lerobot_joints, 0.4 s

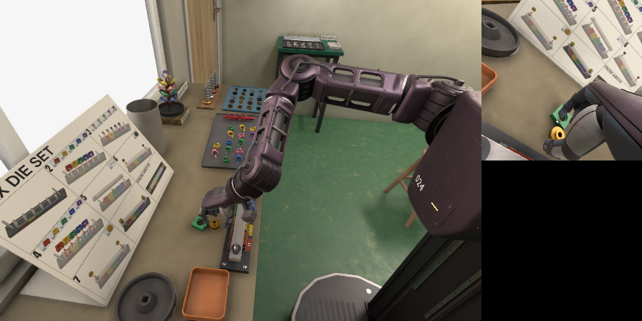R joints 95 20 -117 101 49 -68 104, 534 -13 53, 0 -1 -100, 99 -11 0, 22, tips 13 15 104, 13 63 105, 5 37 62, -8 34 56, -18 33 50. Torso joints 603. Camera 444 370 568, 7 -77 -63, -99 -12 3
{"j1.pos": 94.5, "j2.pos": 19.6, "j3.pos": -116.8, "j4.pos": 101.3, "j5.pos": 48.8, "j6.pos": -68.4, "j7.pos": 103.7, "grip.pos": 28, "thumb_x.pos": 12.6, "thumb_y.pos": 15.1, "thumb_z.pos": 104.2, "index_x.pos": 12.7, "index_y.pos": 63.4, "index_z.pos": 105.4, "middle_x.pos": 5.3, "middle_y.pos": 36.7, "middle_z.pos": 62.2, "ring_x.pos": -8.4, "ring_y.pos": 33.5, "ring_z.pos": 55.7, "little_x.pos": -17.7, "little_y.pos": 33.1, "little_z.pos": 49.9, "t1.pos": 602.6}

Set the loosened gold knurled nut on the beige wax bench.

{"j1.pos": 96.1, "j2.pos": 20.6, "j3.pos": -122.1, "j4.pos": 105.0, "j5.pos": 38.3, "j6.pos": -62.9, "j7.pos": 92.5, "grip.pos": 29, "thumb_x.pos": 12.6, "thumb_y.pos": 14.1, "thumb_z.pos": 104.2, "index_x.pos": 12.7, "index_y.pos": 63.8, "index_z.pos": 105.4, "middle_x.pos": 5.3, "middle_y.pos": 36.8, "middle_z.pos": 61.4, "ring_x.pos": -8.5, "ring_y.pos": 33.4, "ring_z.pos": 55.6, "little_x.pos": -17.4, "little_y.pos": 33.1, "little_z.pos": 50.0, "t1.pos": 602.2}
